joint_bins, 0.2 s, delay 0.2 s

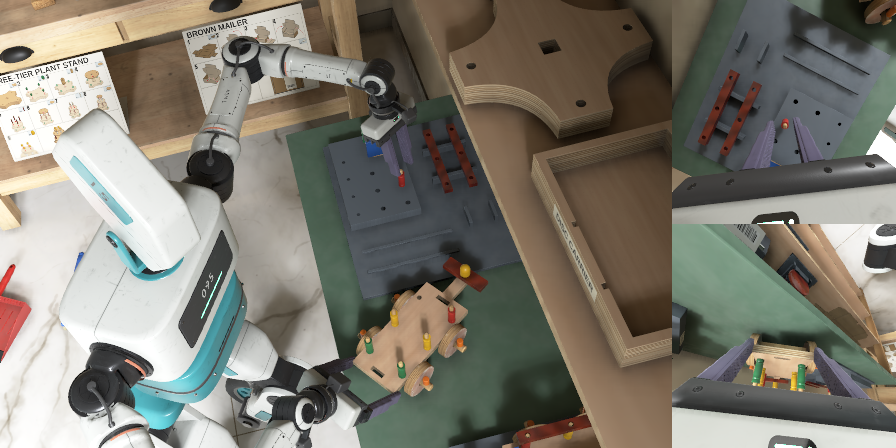R joints 87 41 -110 123 -132 32 -142, 420 22 61, 31 65 -70, -91 42 0, 110. L joints 75 102 -75 104 -83 80 -23, 352 534 112, 16 -8 -98, -43 -90 0, 35. Torso joints 288. Base. Camera 735 -601 1587, -27 52 -81, 95 30 -12

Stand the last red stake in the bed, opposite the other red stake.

128 128 128 128 128 128 128 199 123 126 123 128 125 120 129 69 128 128 128 128
